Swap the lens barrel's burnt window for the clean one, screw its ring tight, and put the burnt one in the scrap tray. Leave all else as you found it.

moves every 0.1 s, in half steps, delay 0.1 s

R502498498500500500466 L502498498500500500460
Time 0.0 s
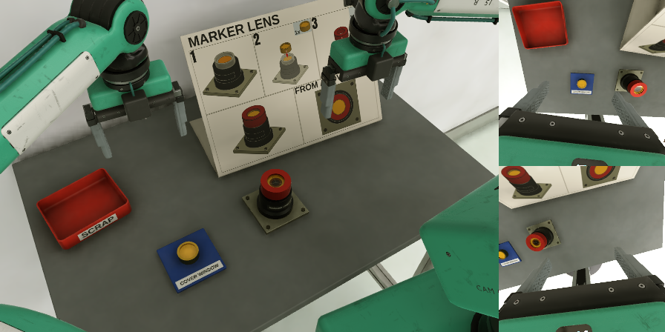C549 R547634397500600500592500538110e639591402 L460630373500600499593500538110e418588290

R499502496500514500500 L501510490500500500460
R493506495500534500500 L501526478500500500460
R487510492500562500500 L500548460500500500471
R481514489500586500500e485478492 L500568445
R476520486500600502500e479474491 L501580436
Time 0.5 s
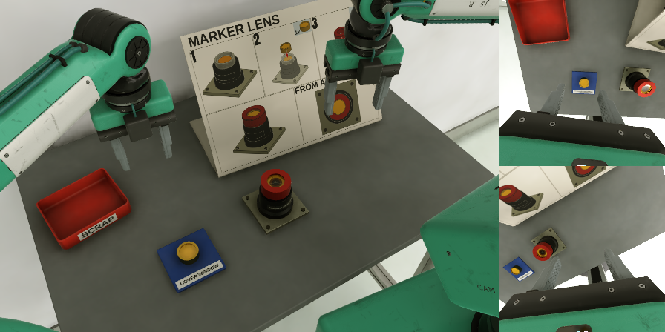C549 R544636395500600499600500496076e637588401 L460641365500600499593500538058e414593284

R470524485500604502500e471474492 L501578436502500500500
R466528485500606500500e465472491 L502568446
R464530485500606500500e461474490 L502552460
R466530485500604502500e461476490 L501530476
R466530485500604502500e459474488 L504510488
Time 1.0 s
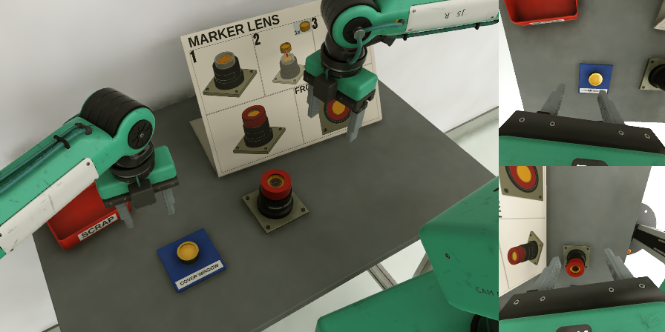C549 R534644392500600499553500415076e628581398 L459657353500600500593500538058e409602274

R466530483500606500500e454472485
R466530483500604500500e452472483
R466530483500604502500e452472481
R466528485502604502500
R466530485500604500500
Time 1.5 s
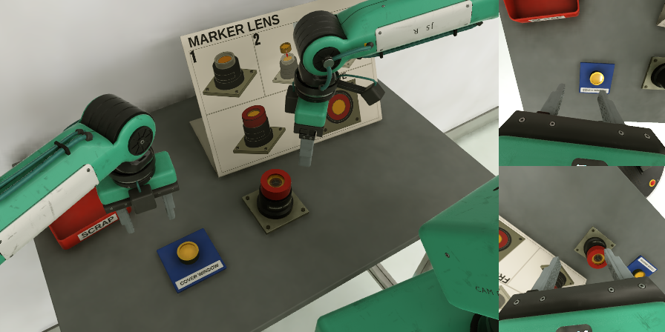C549 R525653388500600500459500409076e615572393 L460657352500600500593500538058e409602274

R466530483500604500500
R466530483500604500500e440470467
R468526483500606500500
R472524486500606500500
R477520489500604500500
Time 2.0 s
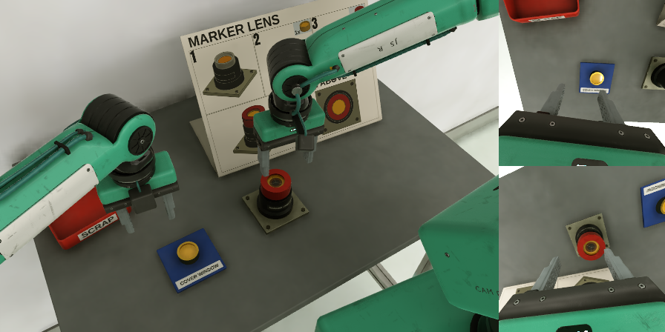C549 R515661384500600500402500483076e600565384 L460657352500600500593500538058e409602274

R485516492500590500500
R489510494502568500500
R495504495502542502500
R499500496500518502500
hold
